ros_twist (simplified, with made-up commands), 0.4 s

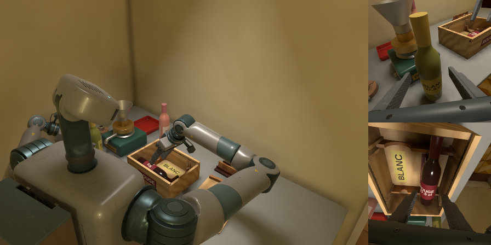R 530 120 126, 1 52 -86, -97 20 11, 63. L 499 500 113, 65 -58 -49, -67 -74 0, 94. Base. Camera -282 -459 894, 76 42 -50, 50 -87 3

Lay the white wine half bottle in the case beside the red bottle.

right_twist: {linear: {x: -0.001, y: -0.001, z: 0.008}, angular: {x: 0.00, y: 0.00, z: 0.00}}
right_gripper: {position: 0.063}
left_twist: {linear: {x: 0.023, y: -0.018, z: -0.017}, angular: {x: 0.00, y: 0.00, z: 0.00}}
left_gripper: {position: 0.094}
cmd_vel: {linear: {x: 0.000, y: 0.000}, angular: {z: 0.000}}
